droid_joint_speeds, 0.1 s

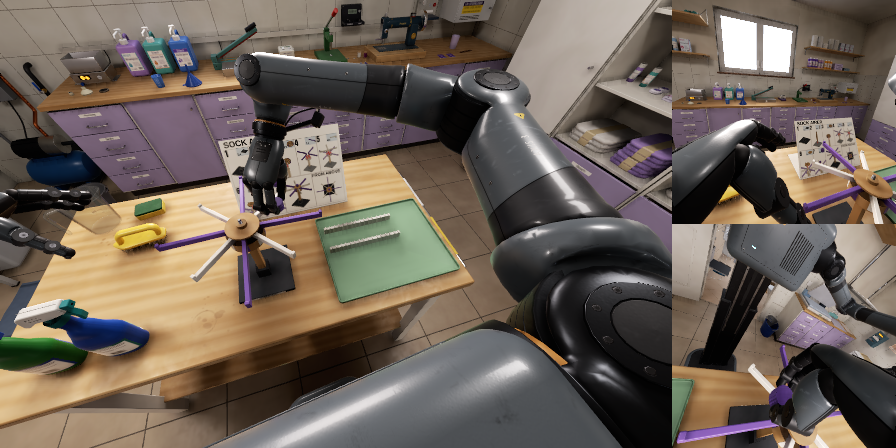R joints 86 45 -72 85 133 -88 -86, 513 -27 330, -1 1 -100, -80 60 2, 23, tips 17 27 123, 25 66 124, 6 67 124, -14 42 56. L joints -6 72 17 114 107 -52 18, 539 332 378, 7 -69 -72, -99 7 -16, 96, tips 17 13 122, 29 -106 123, 6 -107 125, -18 -107 121. Torso joints 847. Base. Head -20 52. Camera 121 -26 715, 58 -21 -78, -34 -94 0

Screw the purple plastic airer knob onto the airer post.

[0.13, -0.90, 0.11, -0.97, -0.17, -0.37, -0.27, 0.91, 0.000, 0.000, 0.000, 0.000, 0.000, 0.000, 0.000, 0.000, 0.000, 0.000, 0.000, 0.000, 0.00, 0.01, 0.00, 0.01, -0.01, 0.01, 0.01, 0.00, 0.000, 0.000, 0.000, 0.000, 0.000, 0.000, 0.000, 0.000, 0.000, 0.000, 0.000, 0.000, 0.000, 0.000, 0.000, 0.00, 0.00, 0.00]
